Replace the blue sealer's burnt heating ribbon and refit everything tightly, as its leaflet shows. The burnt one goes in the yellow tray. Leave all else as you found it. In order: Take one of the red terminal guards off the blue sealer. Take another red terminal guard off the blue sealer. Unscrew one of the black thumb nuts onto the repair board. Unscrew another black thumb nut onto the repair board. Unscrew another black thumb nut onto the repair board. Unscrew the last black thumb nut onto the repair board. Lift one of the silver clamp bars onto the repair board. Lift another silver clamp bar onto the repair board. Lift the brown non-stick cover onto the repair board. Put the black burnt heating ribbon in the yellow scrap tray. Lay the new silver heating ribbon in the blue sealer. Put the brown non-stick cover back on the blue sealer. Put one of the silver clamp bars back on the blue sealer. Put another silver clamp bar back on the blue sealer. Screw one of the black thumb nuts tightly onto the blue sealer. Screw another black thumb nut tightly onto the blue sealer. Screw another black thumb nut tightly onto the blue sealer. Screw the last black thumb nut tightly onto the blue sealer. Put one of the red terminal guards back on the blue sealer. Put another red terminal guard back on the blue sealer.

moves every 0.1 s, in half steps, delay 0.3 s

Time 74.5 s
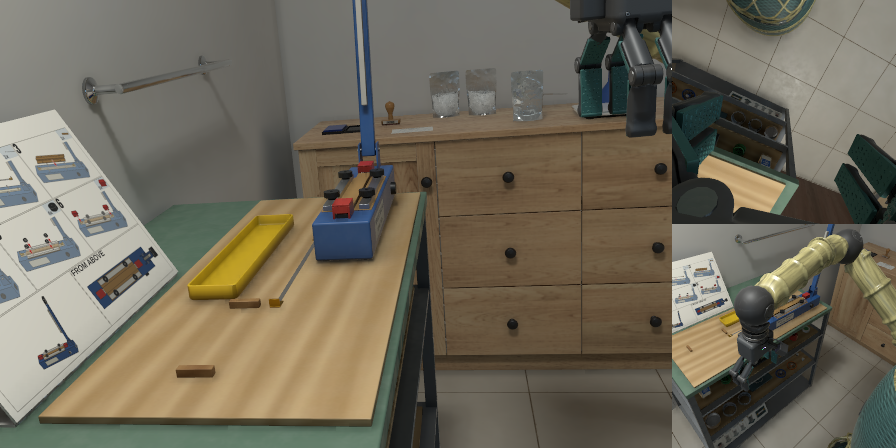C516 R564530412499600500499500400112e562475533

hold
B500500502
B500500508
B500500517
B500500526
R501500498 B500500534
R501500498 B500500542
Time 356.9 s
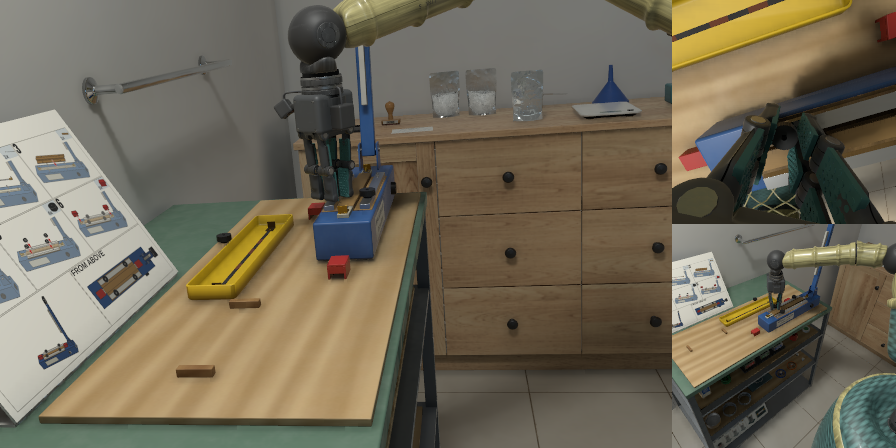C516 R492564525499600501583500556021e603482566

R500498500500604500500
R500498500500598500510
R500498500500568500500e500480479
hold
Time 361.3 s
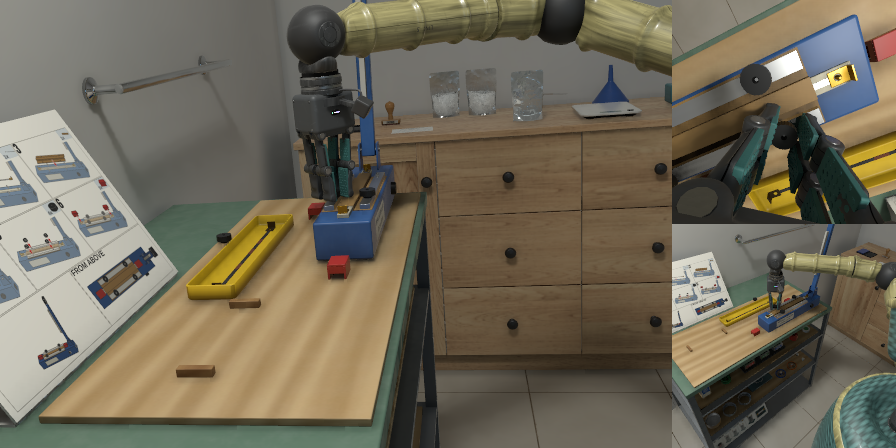C516 R492564524500600501412500453021e600506578

R500500500500600500500
R500500500500600500500
R500500500500602500500e504480493
R500500500500602500500
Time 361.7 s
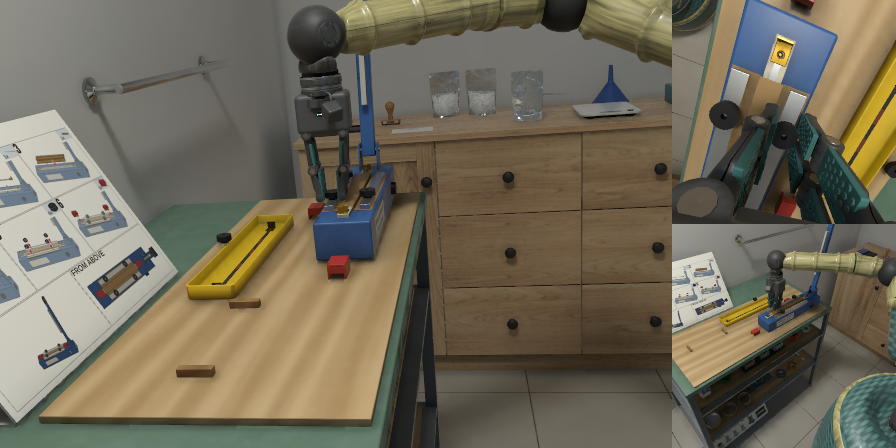C516 R492564524500600501404500528021e601500576

R500500500500602500500
R500500500500602500500
R500500500500602500500
R500500500500604500500
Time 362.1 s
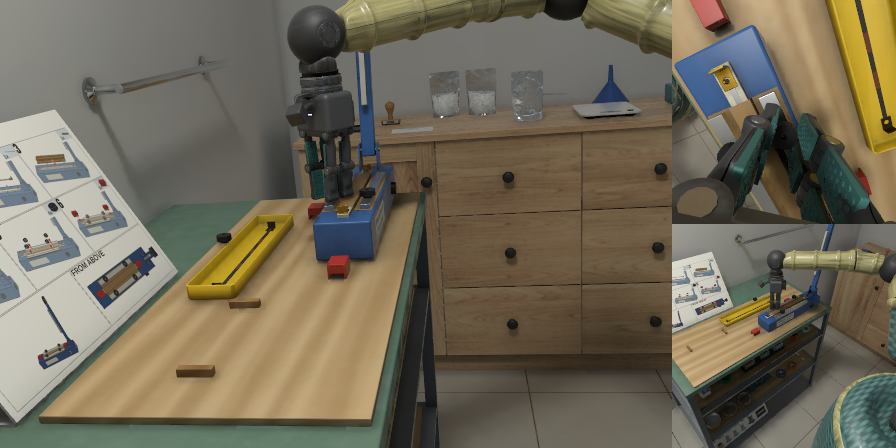C516 R492564524500600500443500582021e601497575

R500500500500606500500
R500500500500606500500
R500500500500606500500e502472483
R500500500500608500500
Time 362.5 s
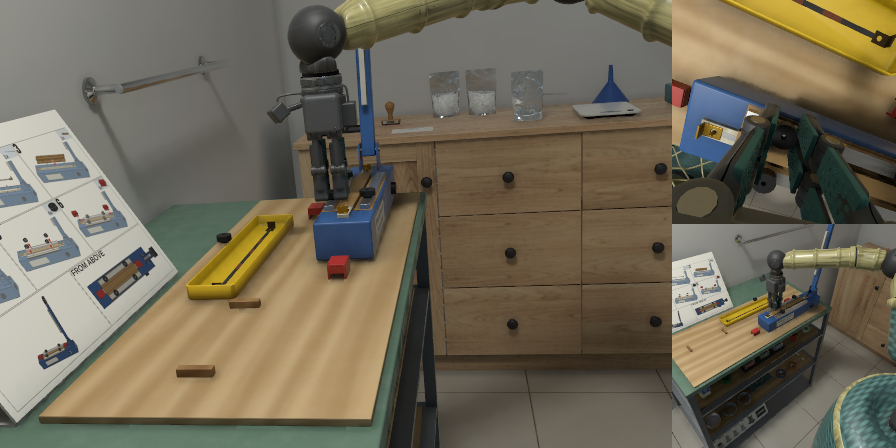C516 R492564525500600500519500598021e602490572

R500500500500608500500
R500500500500608500500
R500500500500608500500
R500500500500586500500
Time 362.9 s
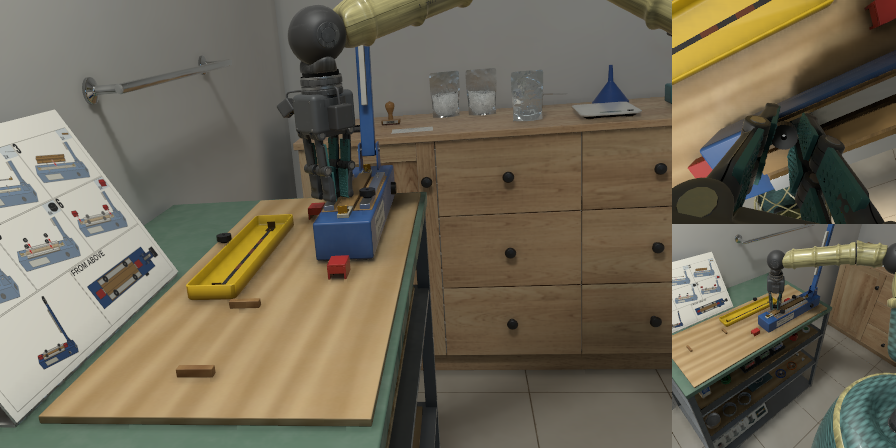C516 R492564525499600501589500546021e603481566

R500500500501544498500
hold
hold
R500500500500504500510
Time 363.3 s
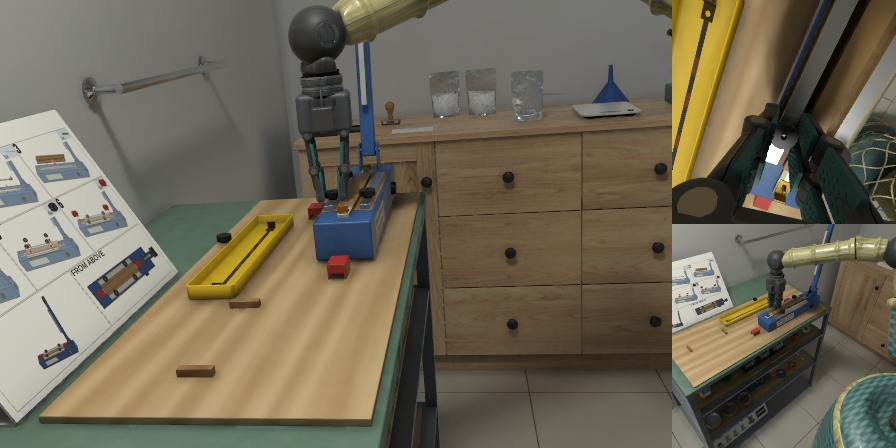C516 R492564524500600501600501491021e603475561

hold
R500498500
hold
R501498498
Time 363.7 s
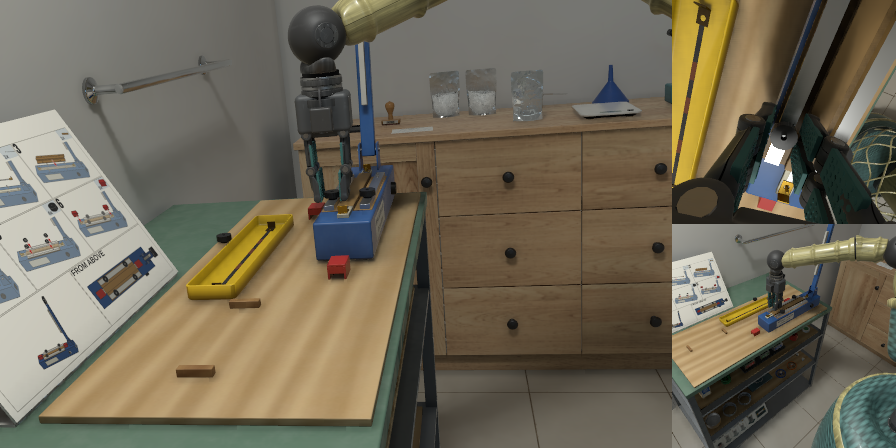C516 R492564525500600501599500489031e603475561

hold
hold
R500480500500480500500
R497462501500456500500
R481458506500432500500
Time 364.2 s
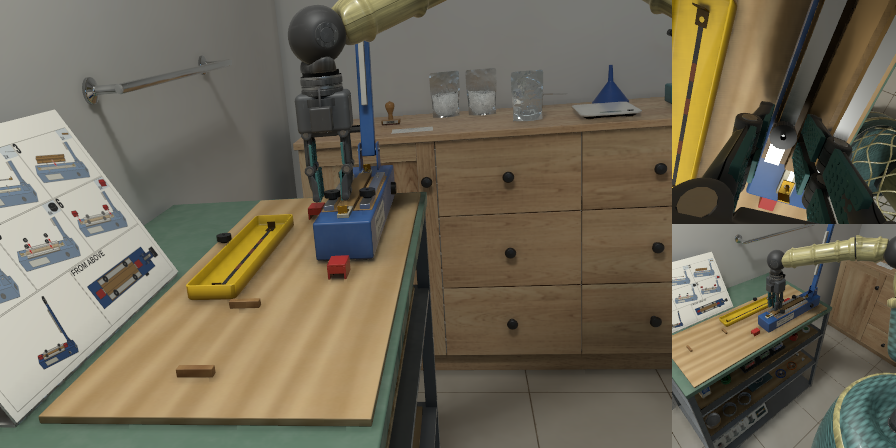C516 R492564525500600501599500489031e603475561

R463462510500414500500
R444476515500408500500
R432490520500408500500
R427498522502410501500
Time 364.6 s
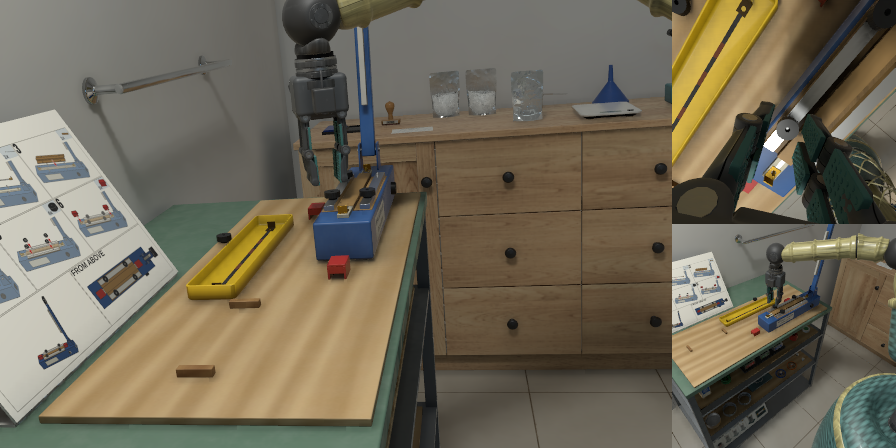C516 R488555526500600500593500536031e601479563

R424502523502410501500
R427502522500412500500
R428506520500414500500e441560475
R432510520502416501500e444562474
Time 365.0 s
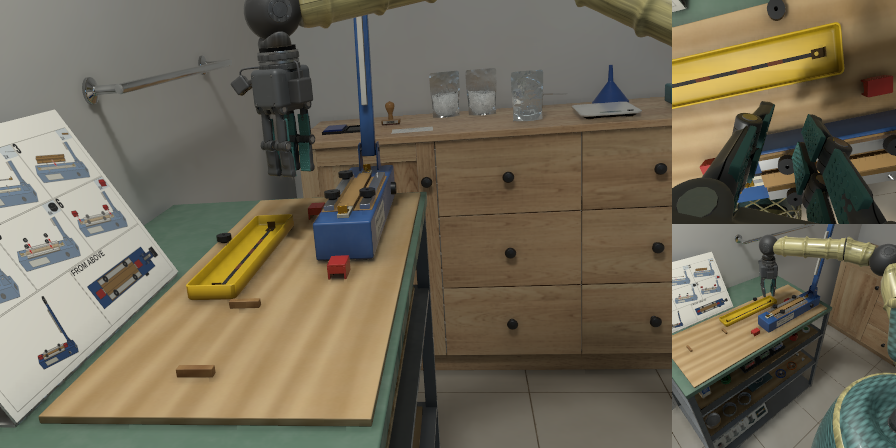C516 R475554530500600501556500583031e593486561

R438516519501414503500e449548468
R441520516501412503500e451544464
R448526515502414501500
R455534512502414501500
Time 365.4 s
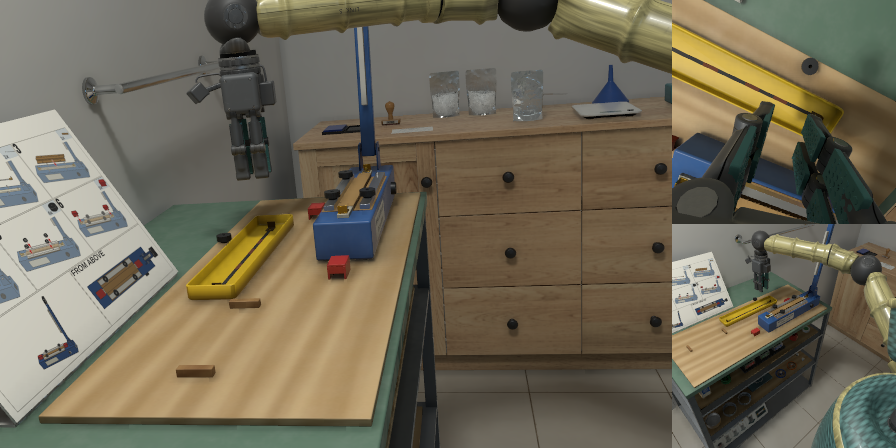C516 R460555535501600500493500600031e580499555

R462542511502410501500
R470552509501408503500
R477558506501412503500
R487554502502428501500
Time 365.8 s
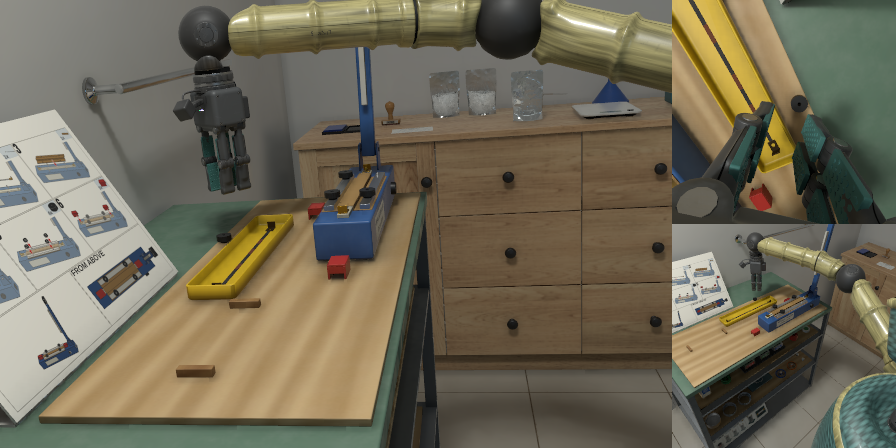C516 R448562539501600500426500567031e568511546

R494538499502450501500
R498518499500476500500
hold
hold
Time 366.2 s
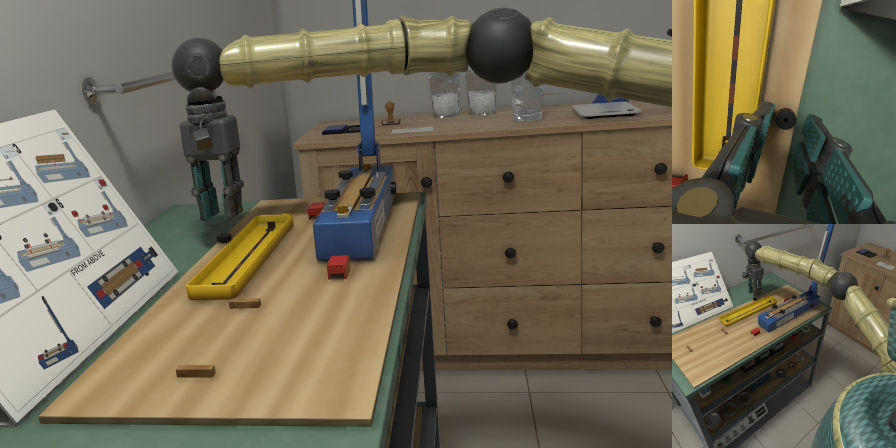C516 R445573539500600501402500520031e565519545

hold
R499518497
R499536497
R498540499
R500530500
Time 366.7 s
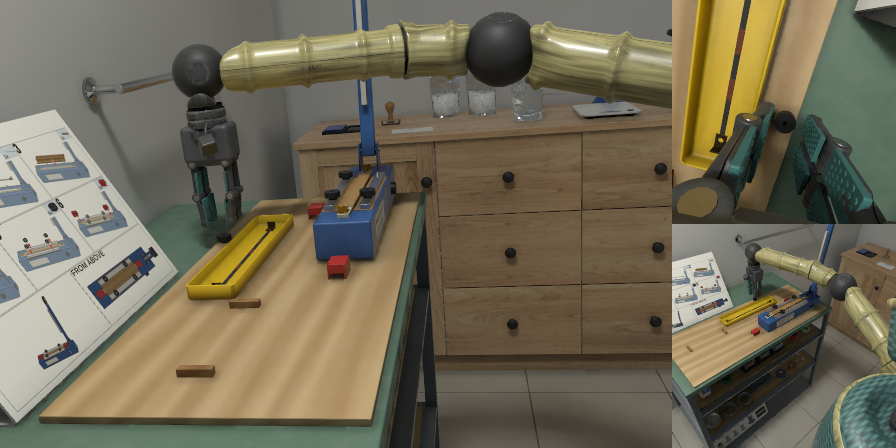C516 R445574539500600500402500517031e565519545

R500516500
hold
R500500500
R501498498500500500482
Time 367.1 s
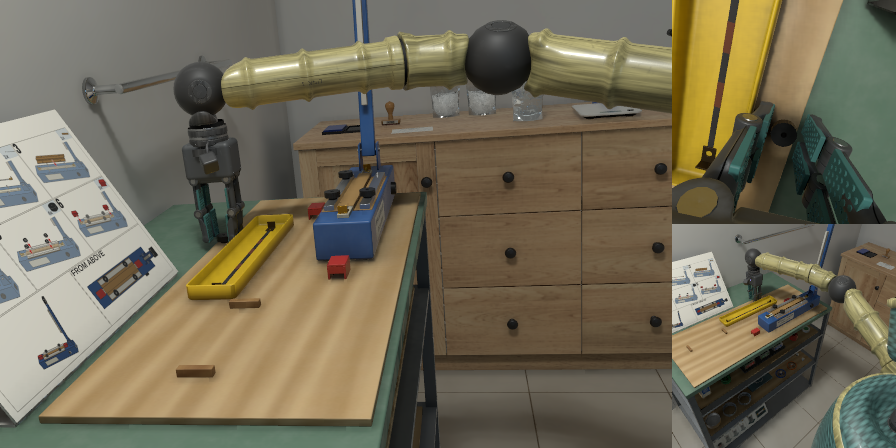C516 R445581539501600500402501517031e565523546

hold
hold
R500500500
hold
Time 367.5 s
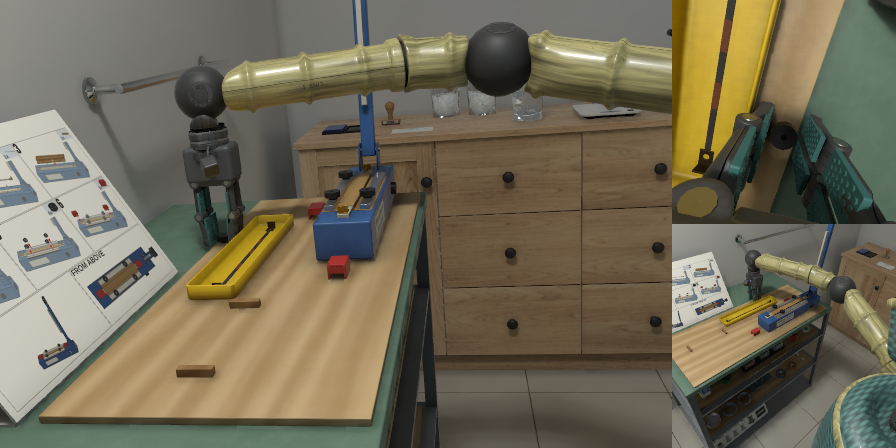C516 R445582539500600500402500517025e565523546

hold
R500484500
R500464500
R503432499502498501500
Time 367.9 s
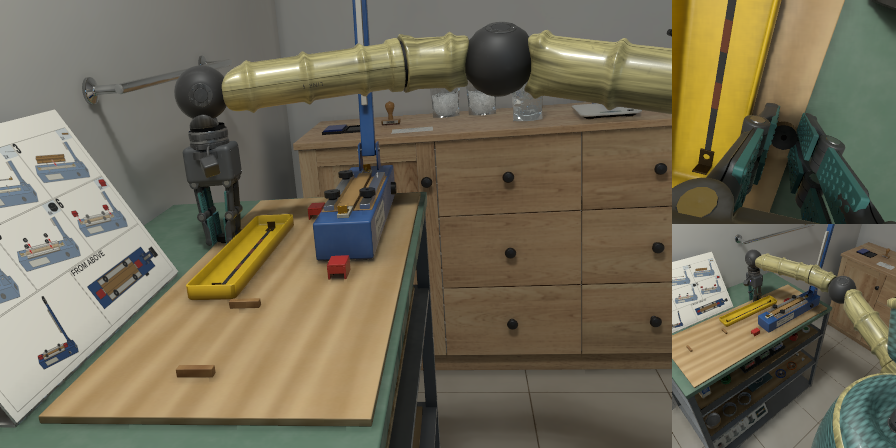C516 R445582539500600500402500517021e565523546

R509412500502494501500
R539416508500476500500
R570434517498454499500
R598456528498436499500
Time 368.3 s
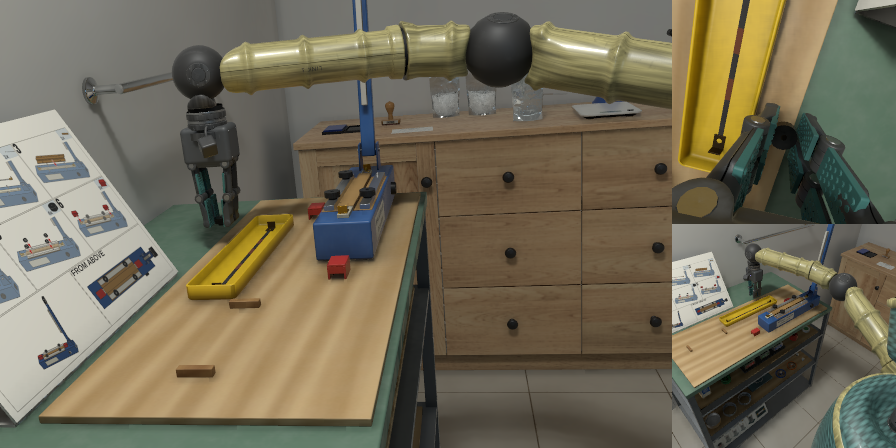C516 R445569539500600501401500515021e566517545

R615474531499424497500
R624490531499420497500
R624496531497418496500
R623500533498418495500
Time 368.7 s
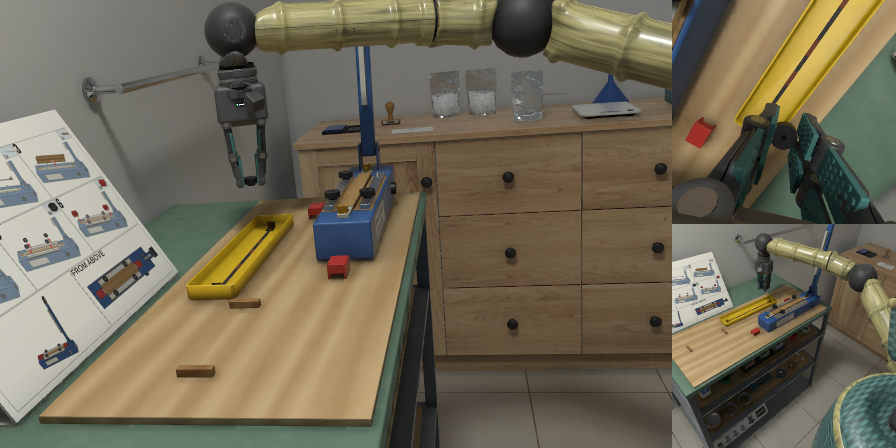C516 R465558545499600502404500470021e584508565

R623502533498418495500
R621502529499418497500
R615504528499422497500
R588512523499434497500
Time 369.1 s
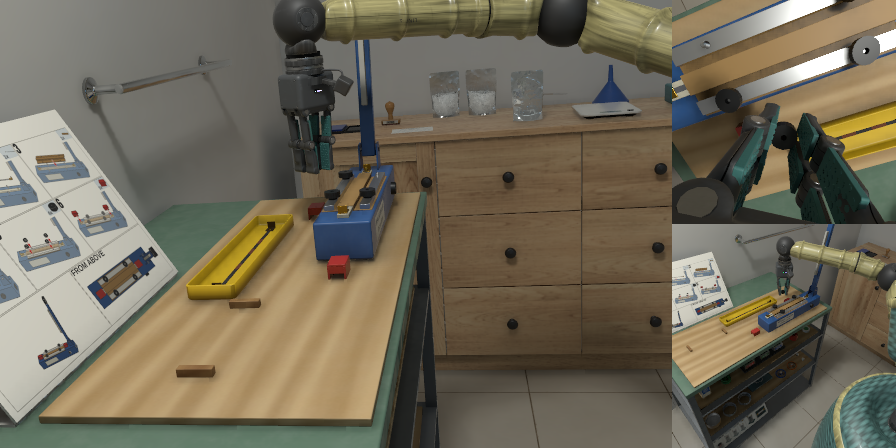C516 R488558551499600502433501425021e602508580

R556518514499452497500
R525514504500474496500
hold
hold
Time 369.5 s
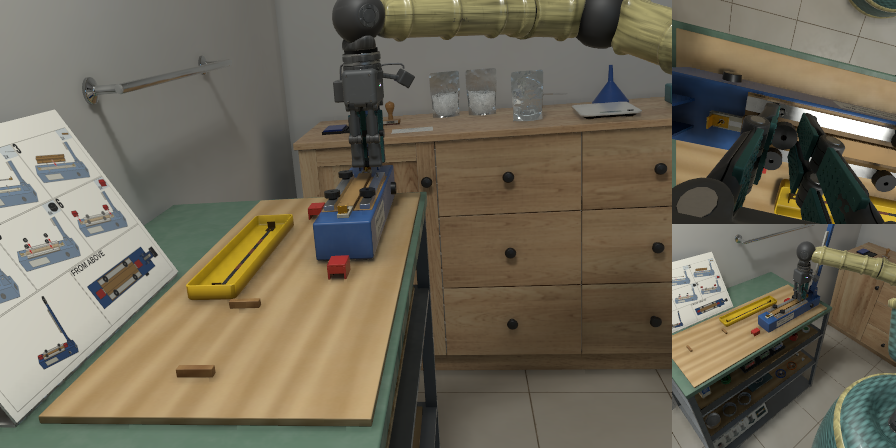C516 R511560557499600501484501401021e625513595

R501500498
hold
R500506500499500502500
R498510499
